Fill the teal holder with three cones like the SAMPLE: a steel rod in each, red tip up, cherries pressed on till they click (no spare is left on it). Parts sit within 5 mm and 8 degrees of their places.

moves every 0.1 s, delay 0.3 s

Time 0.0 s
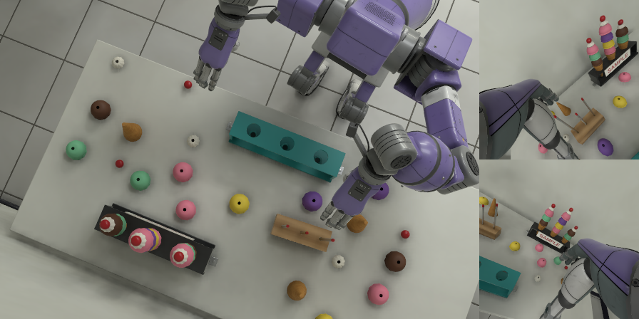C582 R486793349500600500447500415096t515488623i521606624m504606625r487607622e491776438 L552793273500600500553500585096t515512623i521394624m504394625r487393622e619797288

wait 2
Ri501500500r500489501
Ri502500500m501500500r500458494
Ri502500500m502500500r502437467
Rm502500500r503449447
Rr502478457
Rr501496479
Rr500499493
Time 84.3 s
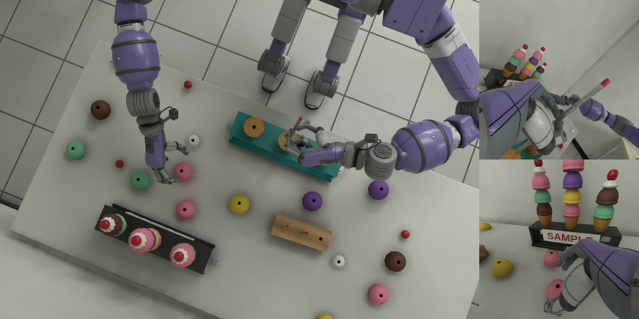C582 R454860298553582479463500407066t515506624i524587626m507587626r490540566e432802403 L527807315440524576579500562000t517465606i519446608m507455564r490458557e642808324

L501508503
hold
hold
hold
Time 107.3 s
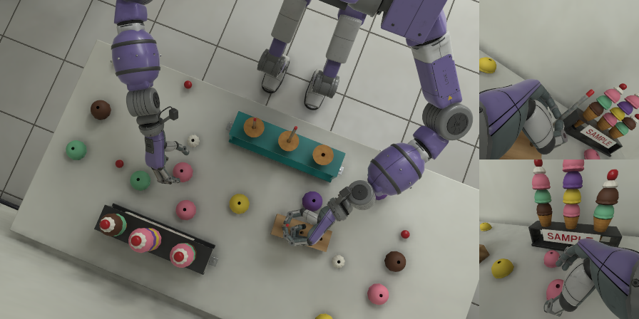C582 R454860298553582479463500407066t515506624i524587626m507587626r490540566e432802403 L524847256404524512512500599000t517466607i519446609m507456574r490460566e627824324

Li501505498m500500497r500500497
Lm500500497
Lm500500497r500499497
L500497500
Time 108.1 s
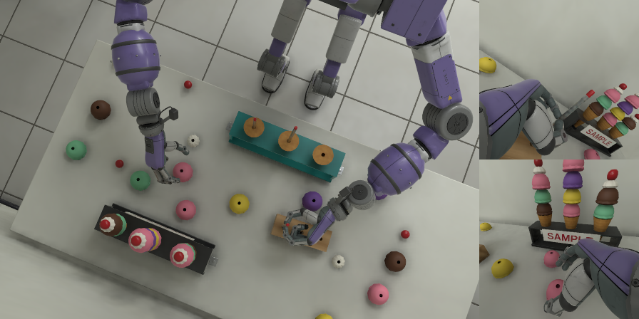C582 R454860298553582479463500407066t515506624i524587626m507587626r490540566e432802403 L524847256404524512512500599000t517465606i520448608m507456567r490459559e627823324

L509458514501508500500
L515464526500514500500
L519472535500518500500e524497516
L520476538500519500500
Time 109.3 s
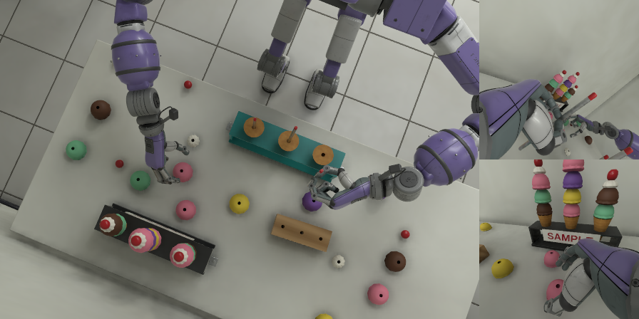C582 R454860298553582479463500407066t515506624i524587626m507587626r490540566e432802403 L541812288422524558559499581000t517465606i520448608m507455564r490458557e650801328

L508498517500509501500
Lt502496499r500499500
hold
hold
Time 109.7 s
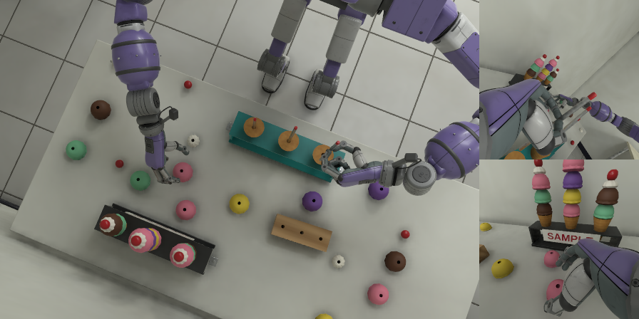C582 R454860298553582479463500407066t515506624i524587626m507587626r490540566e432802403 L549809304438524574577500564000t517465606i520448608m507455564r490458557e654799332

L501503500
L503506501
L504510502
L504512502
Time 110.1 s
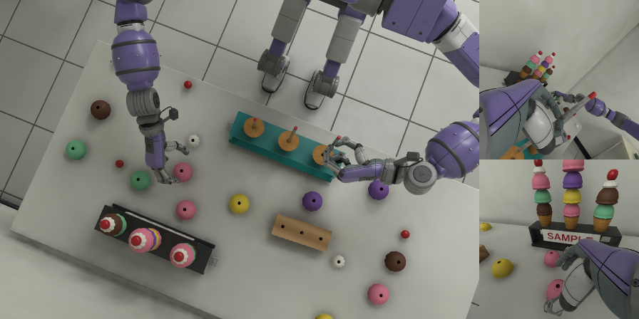C582 R454860298553582479463500407066t515506624i524587626m507587626r490540566e432802403 L550809305440524576579500562000t518465606i520448608m507455564r490457557e654799332

L503511502
L503508502
hold
hold
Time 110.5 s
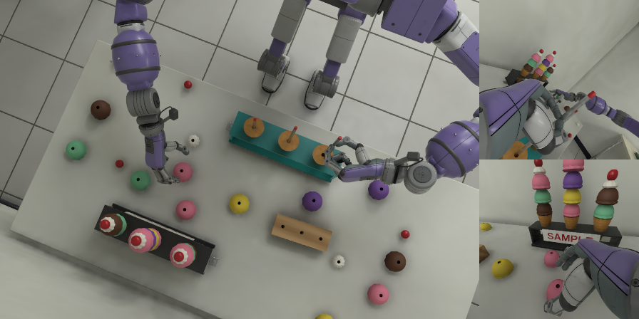C582 R454860298553582479463500407066t515506624i524587626m507587626r490540566e432802403 L551813306440524576579500562000t518465607i520448608m507455564r490457557e655799333

hold
L499500500
L497500500
L495500500
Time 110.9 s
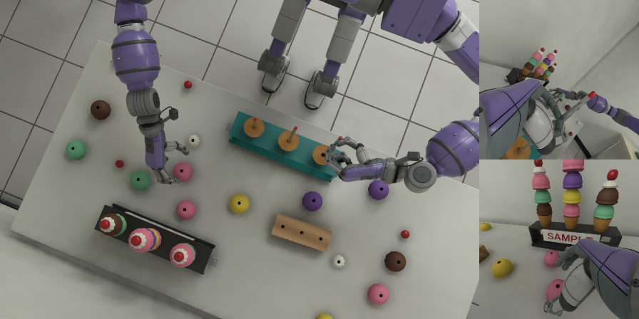C582 R454860298553582479463500407066t515506624i524587626m507587626r490540566e432802403 L552815306440524576579500562000t518465607i520448608m507455564r490457557e655800334

L494500499
L495500499
L496499499
L498499500
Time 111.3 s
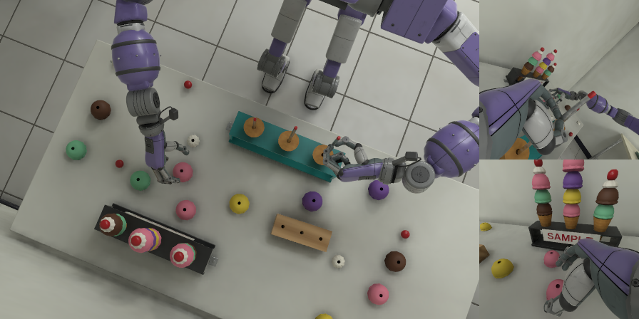C582 R454860298553582479463500407066t515506624i524587626m507587626r490540566e432802403 L551815306440524577579500562000t518465607i520448608m507455564r490457557e654800333

L499500500500499500500
L500500500
hold
hold
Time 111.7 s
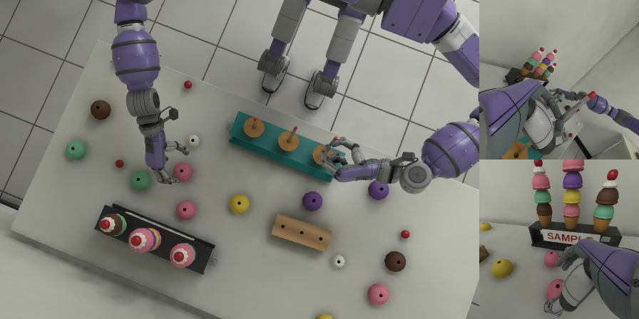C582 R454860298553582479463500407066t515506624i524587626m507587626r490540566e432802403 L549815306440524576579500562000t518465607i520448608m507455564r490457557e653801332

L501500500
L501501500
hold
L500502500
L499502500
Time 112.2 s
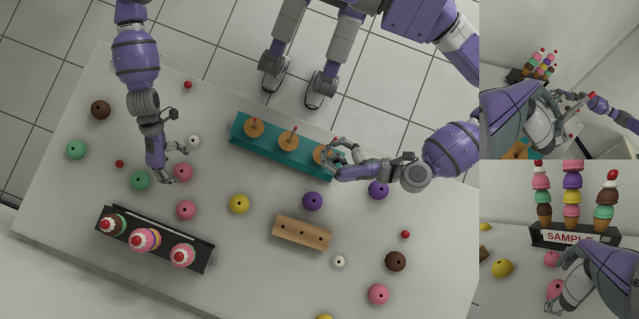C582 R454860298553582479463500407066t515506624i524587626m507587626r490540566e432802403 L549815306439524576578500562000t518465607i520448608m507455564r490457557e654801333

L499503500
L499503500
L500503500
hold
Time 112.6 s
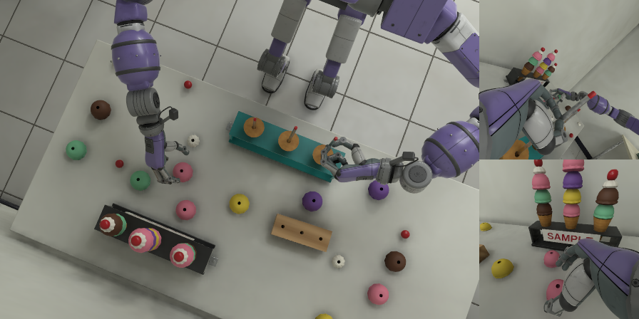C582 R454860298553582479463500407066t515506624i524587626m507587626r490540566e432802403 L550816306439524576578500562000t518465607i520448608m507455564r490457557e654801333

hold
L501496500
L503491501
L506483501
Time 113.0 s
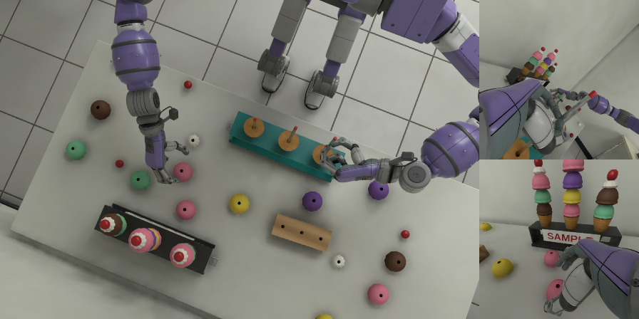C582 R454860298553582479463500407066t515506624i524587626m507587626r490540566e432802403 L549816306439524576578500562000t519465607i520448608m507455564r490457557e653802333

L508481501
L506486501
hold
hold
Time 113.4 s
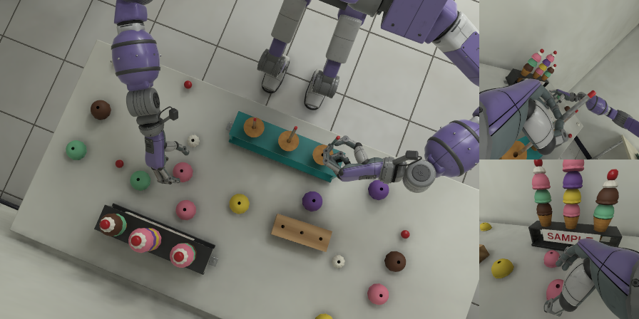C582 R454860298553582479463500407066t515506624i524587626m507587626r490540566e432802403 L551812306439524576578500562000t518465607i520448608m507455564r490457557e655800333

hold
L499503499
L498507499
L496510498
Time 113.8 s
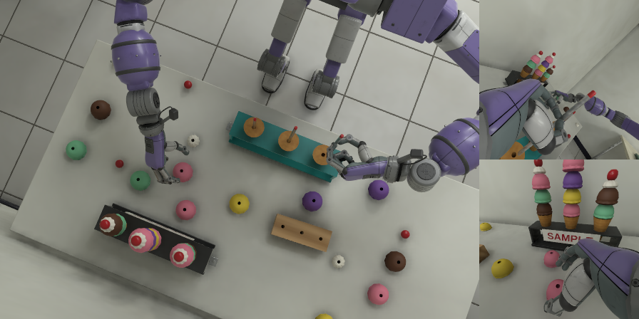C582 R454860298553582479463500407066t515506624i524587626m507587626r490540566e432802403 L552809306439524576578500562000t518465607i520448608m507455564r490457557e656798334

L495511498
L495511498
L497508499
L499504499
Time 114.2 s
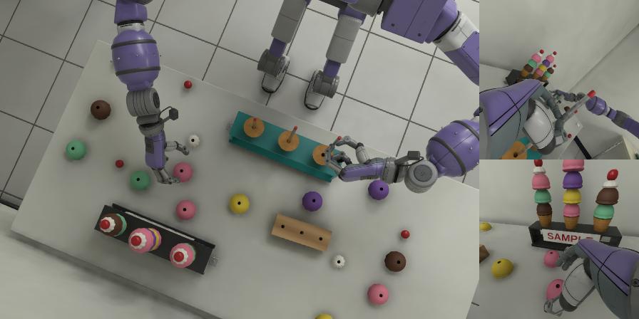C582 R454860298553582479463500407066t515506624i524587626m507587626r490540566e432802403 L551812306439524576578500562000t518465607i520448608m507455564r490457557e655799334

hold
hold
L500500500
hold
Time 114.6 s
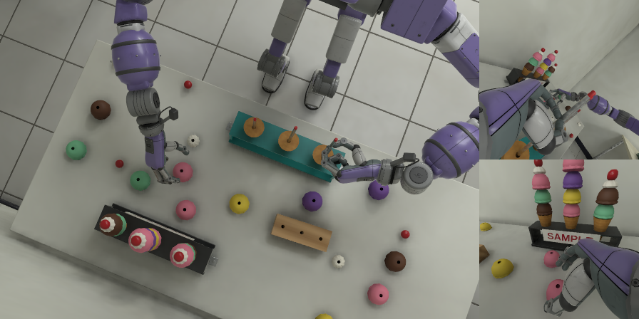C582 R454860298553582479463500407066t515506624i524587626m507587626r490540566e432802403 L550815305439524576578500562000t518465607i520448608m507455564r490457557e654801333

L500501500
hold
L500502500
L500502500
L499502500
L499502500
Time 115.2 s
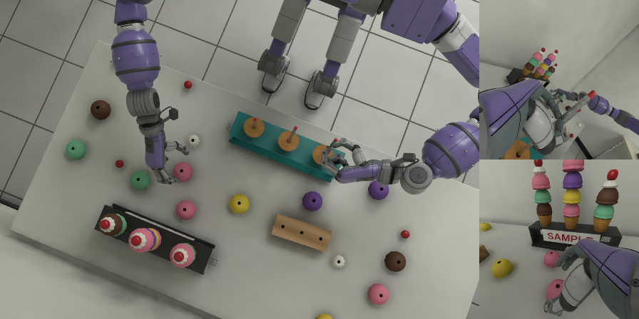C582 R454860298553582479463500407066t515506624i524587626m507587626r490540566e432802403 L550815305439524576578500562000t518465607i520448608m507455564r490457557e654802333

L500503500
L500503500
Li500505496
hold
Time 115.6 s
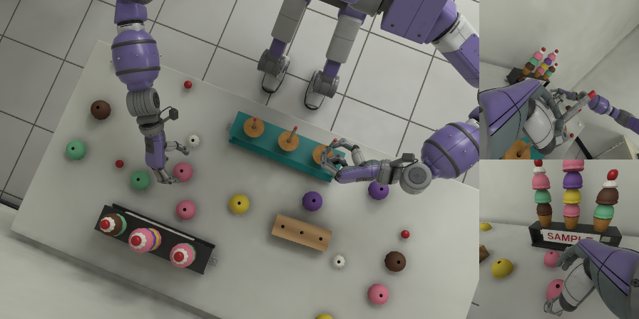C582 R454860298553582479463500407066t515506624i524587626m507587626r490540566e432802403 L550816305439524576578500562000t518465607i520448608m507455564r490457557e653802333

hold
hold
L501508499
L501517499
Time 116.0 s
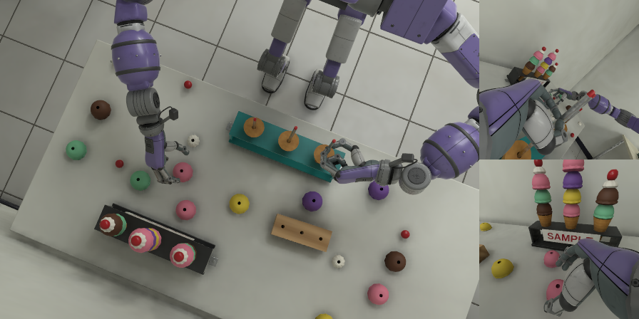C582 R454860298553582479463500407066t515506624i524587626m507587626r490540566e432802403 L550817305439524576578500562000t518465607i519447608m507455564r490457557e653803333

L500524499
L500525499
L500521500
L500516500t500497499i501504497
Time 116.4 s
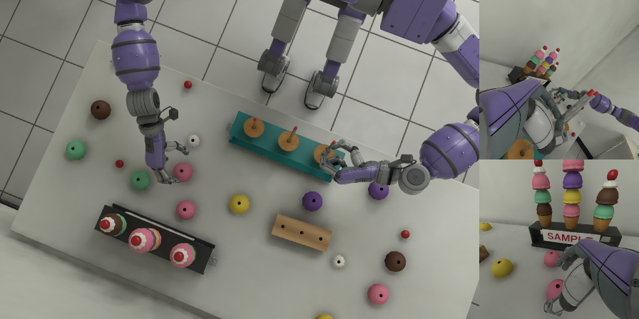C582 R454860298553582479463500407066t515506624i524587626m507587626r490540566e432802403 L550821305439524576578500562000t518465607i519447608m507455564r490457557e653804333

L500508500t500499500i500501499
Lt500501500i500499500
Li500499500
Lt500502500i500498500
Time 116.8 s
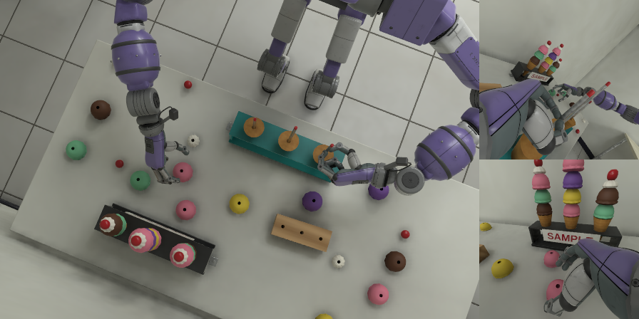C582 R454860298553582479463500407066t515506624i524587626m507587626r490540566e432802403 L550829305439523576578500562000t518465607i519447608m507455564r490457557e651808333

Lt500503501i499498500
Lt500506501i499493500m500500502r500501501
Lt499508500i498488500r500502505
Lt499505499i499490499m500501507r500501505
Lt499501499m500501508r500501506
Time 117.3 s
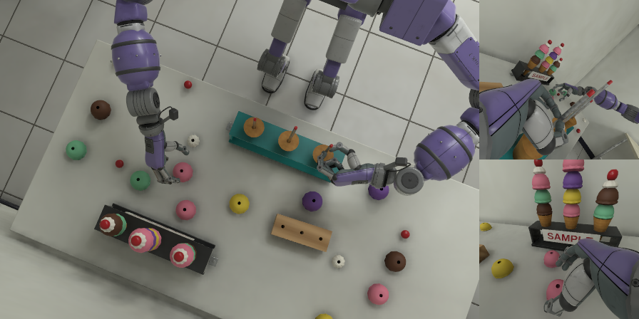C582 R454860298553582479463500407066t515506624i524587626m507587626r490540566e432802403 L550830305439524576578500562003t518468607i519445608m507455564r490457557e651808333

Lr500501505
Lm500500504
hold
Lr500500501
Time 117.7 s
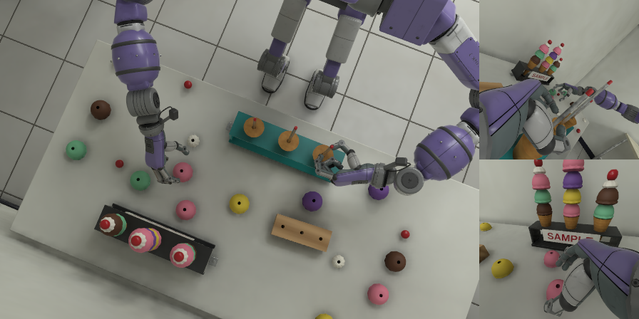C582 R454860298553582479463500407066t515506624i524587626m507587626r490540566e432802403 L550830305439524576578500562014t517474607i517434608m507456570r490459562e651808333

hold
R499500500 L502501498
R495501498 L510501489499500499500e499503501
R491502496 L520503479498499498500t500503500i499497500e498506501
R492501496 L530509475495498496500t500508500i499491500
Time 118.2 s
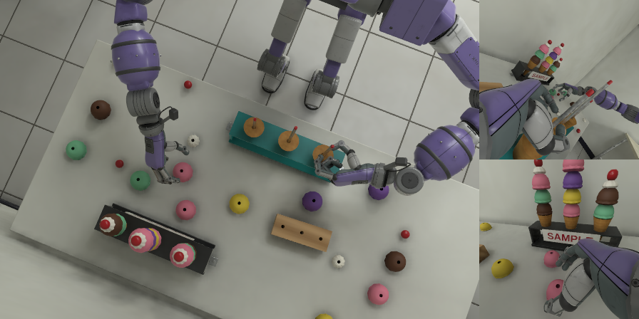C582 R454860298553582479463500407066t515506624i524587626m507587626r490540566e432802403 L550830305439524576578500562013t517473606i517433607m507456574r490460566e651808333

L535516478492496493500t498513504i498487504
L539520482488495490500t497515511i498484512
L538523487487494488500t498513513i499488513
L538524487487494487500t498508509i500493508
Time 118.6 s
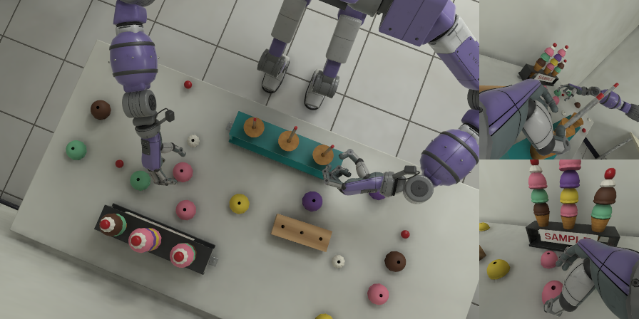C582 R452860297553582479463500407066t515506624i524587626m507587626r490540566e432803402 L557832298439528574577500564018t517476606i517430608m507456574r490460566e651809334

L537524488487494487500
L537525488487494486500t499500501
L537524488488494486500t501500500
L537524487488494486500
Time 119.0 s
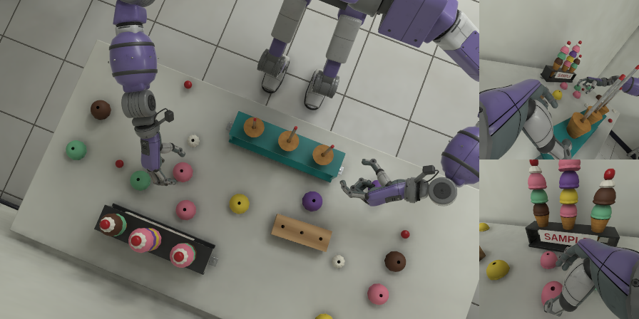C582 R452860297553582479463500407066t515506624i524587626m507587626r490540566e432803402 L573842290439549562572500570044t514493619i515413621m507456574r490460566e657803338

L535523488489494487500
L530521490490495488500
L524516492492496490500
L513509496
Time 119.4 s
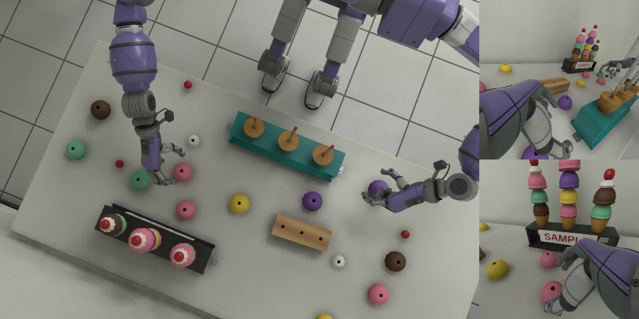C582 R452860297553582479463500407066t515506624i524587626m507587626r490540566e432803402 L589853284446571546565500576044t514493620i515412621m507456574r490460566e662796342

L505503498499499498500
L500501500
hold
hold
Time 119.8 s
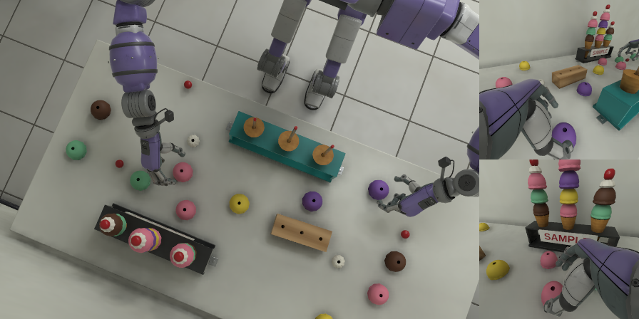C582 R452860297553582479463500407066t515506624i524587626m507587626r490540566e432803402 L599860280454582535561500580044t515494620i515412621m507456574r490460566e663793344

hold
R502512499
R504522499
R504526499
R503523498
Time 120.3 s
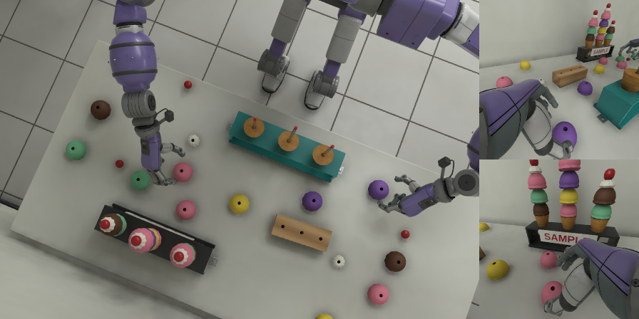C582 R452860297553582479463500407066t515506624i524587626m507587626r490540566e432803402 L599860280454582535560500580044t515494620i515412621m507456574r490460566e663793344

R503520498
R503517499
R502510500
hold
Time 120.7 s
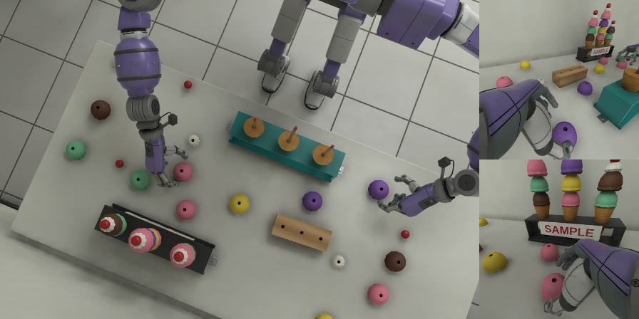C582 R453869296553582479463500407066t515506624i524587626m507587626r490540566e434807400 L599860280454582535560500580044t515494620i515412621m507456574r490460566e663793344

hold
Rt500502500i500498500m500497500
Rt500505500i500495500m500495500
hold
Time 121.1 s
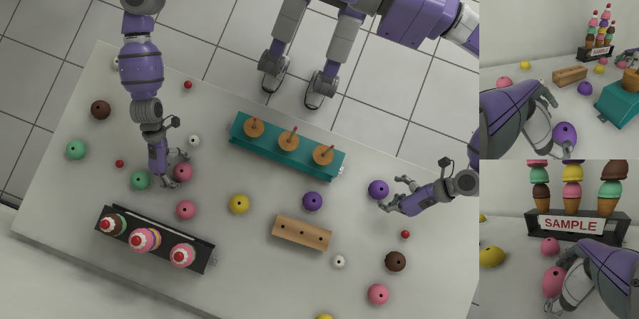C582 R454874296553582479463500407066t515506624i524587626m507587626r490540566e436810399 L599860280454582535560500580044t515494620i515412621m507456574r490460566e663793344

Rt500504500i500495500m500495500
Rt500504500i500495500m500495500
Rt500504500i500495500m500494500
Rt500499500i500495500m500499500
Rt500501500i500499500m500499500
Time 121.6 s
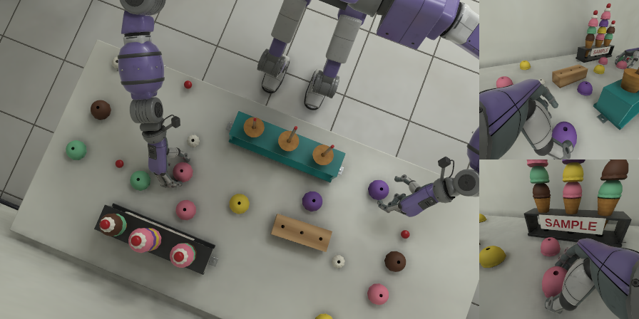C582 R454874296553582479463500407056t515511624i524582626m507582626r490540566e436810399 L599860280454582535560500580044t515494620i515412621m507456574r490460566e663793344

Rt500506500i499499500m500497499r500500499
Rt501512499i499497499m500495498r500500497
R500498500t501513498i499495499m499494498
R500485500t501512499r500500497e495488501
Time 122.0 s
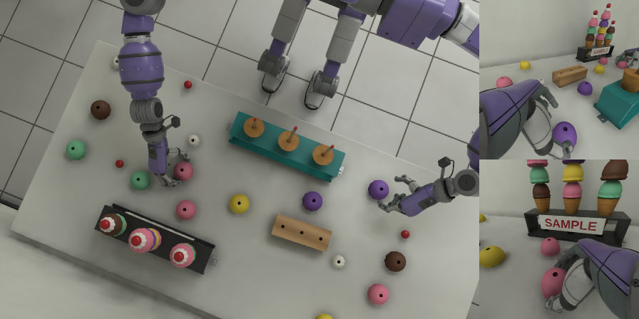C582 R454874296553582479463500407053t515511625i524578626m507580626r490540566e436810399 L599860280454582535560500580044t515494620i515412621m507456574r490460566e663793344

R503470500500499500500t500512499i500494500m500493499r500500497
R511458501500495500500
R521455503500490499500r500500497
R529455503500486499500
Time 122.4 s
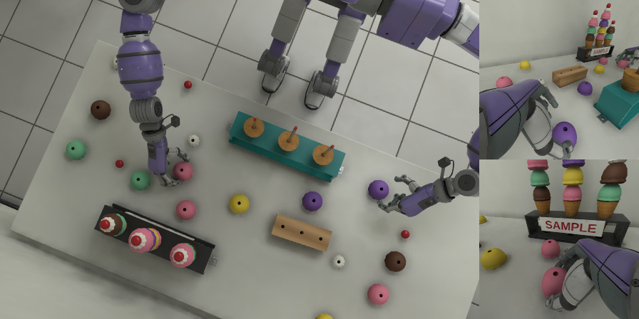C582 R454870296553582479463500407050t515513624i523578625m506579625r490540562e435808399 L599860280454582535560500580044t515494620i515412621m507456574r490460566e663793344

R535457504500484500500i499494499r500501497
R538457504500483500500
R538458505500482500500
R538458505500482499500r500501499e501487486
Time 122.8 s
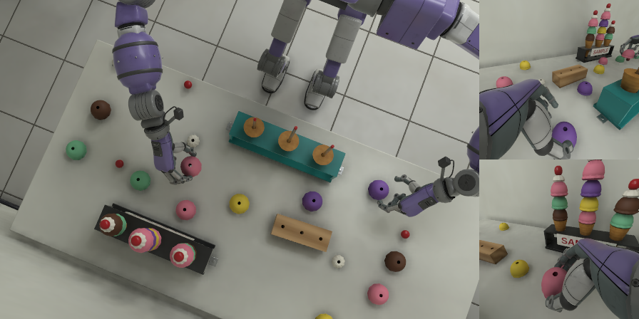C582 R464852297556582487477500403050t515513624i524577626m507579625r490540559e432801401 L599860280454582535560500580044t515494620i515412621m507456574r490460566e663793344

R538459505501482499500
R538458504501482500500
R538459504500483500500r500501499
R538457504500482499500
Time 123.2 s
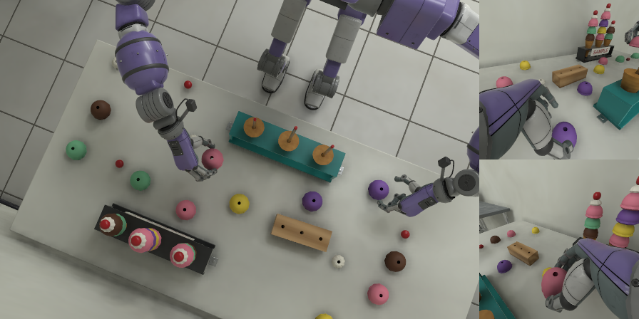C582 R479834300557582501502500400050t515513624i524577625m507578625r490542557e432796397 L599860280454582535560500580044t515494620i515412621m507456574r490460566e663793344

R537459505500483499500
R538458505500483500500e511485472
R539458504500483500500e514482469
R538459504500483500500e517482468
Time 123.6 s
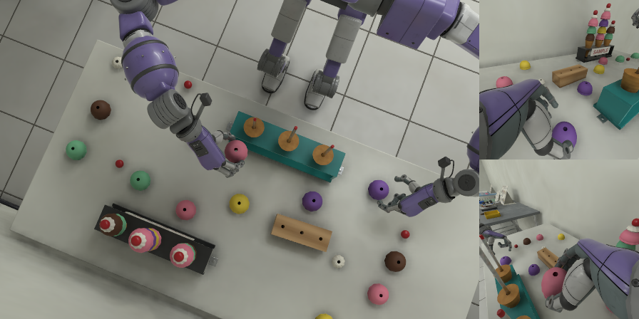C582 R495817302555582516527500404050t515513624i524577625m507578625r490543556e434792388 L599860280454582535560500580044t515494620i515412621m507456574r490460566e663793344

R537459505500483499500e520481467
R532465504501485500500
R525472503500488500500
R514484502
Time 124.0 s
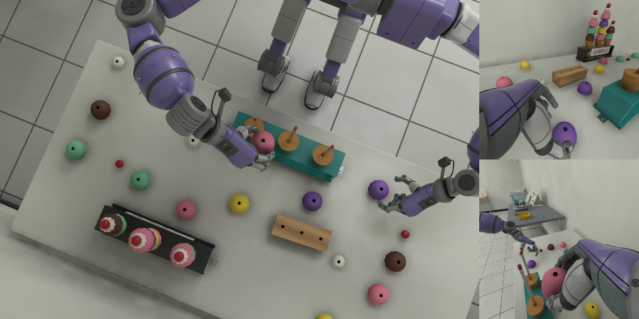C582 R511799304550582528550500413050t515513624i524577625m507578625r490543556e440785375 L599860280454582535560500580044t515494620i515412621m507456574r490460566e663793344

R505494501500498499500
hold
hold
hold
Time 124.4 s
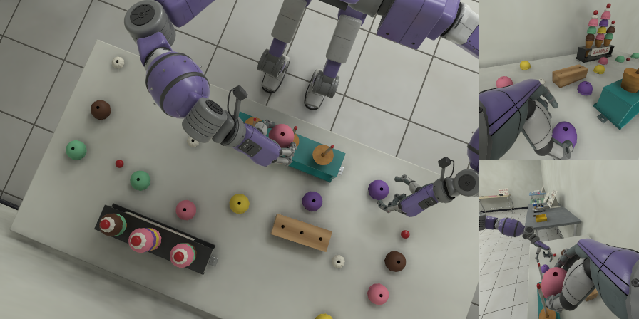C582 R520790306545582535561500421050t515513624i524577625m507578625r490543556e446779366 L599860280454582535560500580044t515494620i515412621m507456574r490460566e663793344

hold
R508502506
R517504513
R521504515
R518503514
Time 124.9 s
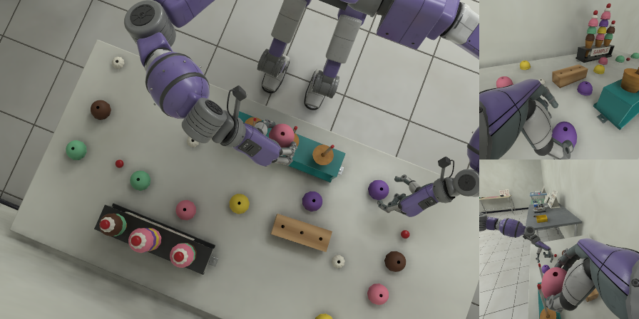C582 R520790306546582536562500421050t515513624i524577625m507578625r490543556e446780366 L599860280454582535560500580044t515494620i515412621m507456574r490460566e663793344

R512504509
R504506503
R500506500
R500506500
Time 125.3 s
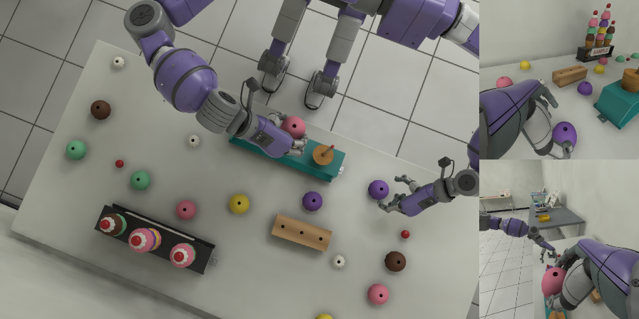C582 R527791311545582535562500421050t515513624i524577625m507578625r490543556e446780366 L599860280454582535560500580044t515494620i515412621m507456574r490460566e663793344

R500505500
R500505500
hold
R500501500
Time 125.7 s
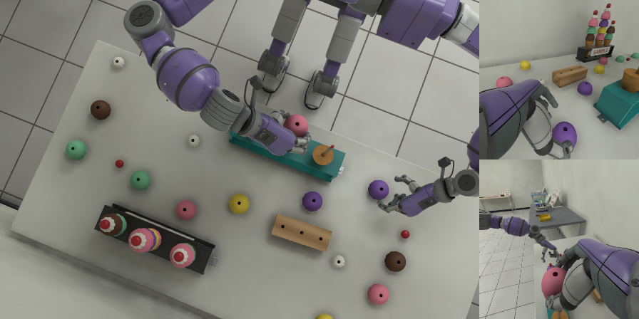C582 R528794312546582535562500421050t515513624i524577625m507578625r490543556e446782367 L599860280454582535560500580044t515494620i515412621m507456574r490460566e663793344

hold
hold
R501509500e498503503
R501520500e498507503
R501532500e497514505
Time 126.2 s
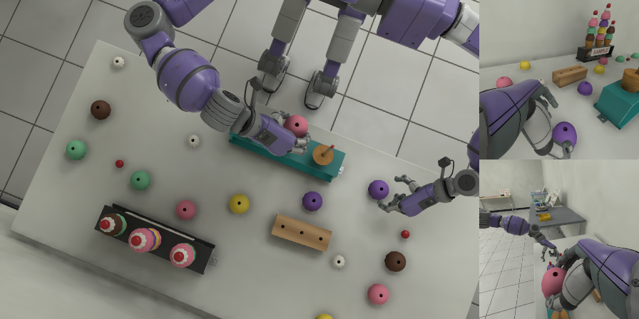C582 R528795312546582536562500421050t515513624i524577625m507578625r490543556e446783367 L599860280454582535560500580044t515494620i515412621m507456574r490460566e663793344

R500540500e497520506
R500543500e498522506
R500545500e499523506
R500546501e500523506
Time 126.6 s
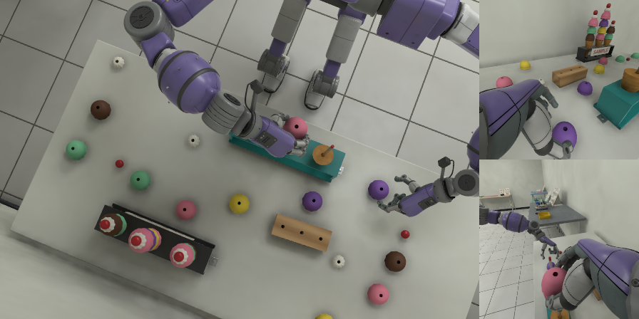C582 R529803312545582536562500421050t515513624i524577625m507578625r490543556e445786368 L599860280454582535560500580044t515494620i515412621m507456574r490460566e663793344

R500547501e501522506
R500544500
R500540500
R500531500
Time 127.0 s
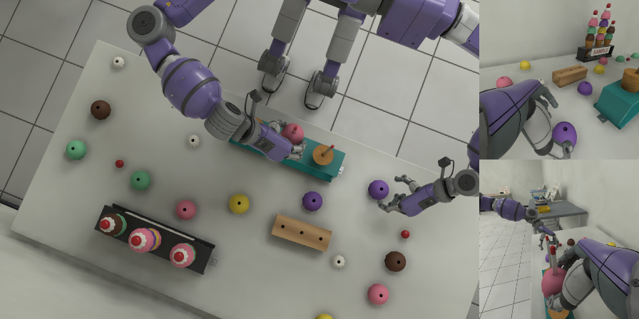C582 R529821312546581536562500421050t515513624i524577625m507578625r490543556e445795370 L599860280454582535560500580044t515494620i515412621m507456574r490460566e663793344

R500522500t500509499i500496499m500496499
R500510500t500503500i500499500m500499500
R500503500t500499500i500501500m500501500
Rt500499500i500501500m500501500
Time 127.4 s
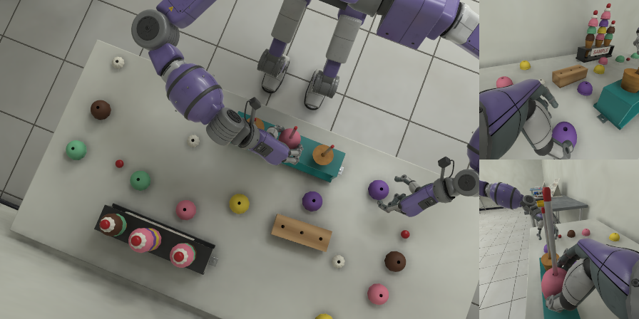C582 R529838312546581536562500421050t515513624i524577625m507578625r490543556e446803372 L599860280454582535560500580044t515494620i515412621m507456574r490460566e663793344

Rt500498500i500502500m500502500
Rt500498500i500503500m500502500
Rt500495500i500506500m500505500r500499502
Rt500498500r500499505
